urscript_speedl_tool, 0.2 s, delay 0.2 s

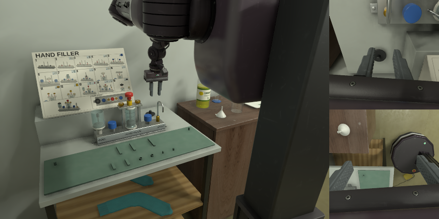R 429 169 1002, 0 100 -1, 54 0 -84, 110. L -45 354 1063, -5 99 12, -93 0 -37, 30. Camera 531, 0 39 92, 100 -1 0

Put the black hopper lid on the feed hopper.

speedl(in_tool([0.000, 0.000, 0.000, 0.00, 0.00, 0.00]), a=5) # right
rq_move(0) # right
speedl(in_tool([-0.142, 0.005, 0.188, 0.11, -0.65, 0.36]), a=5) # left
rq_move(185) # left
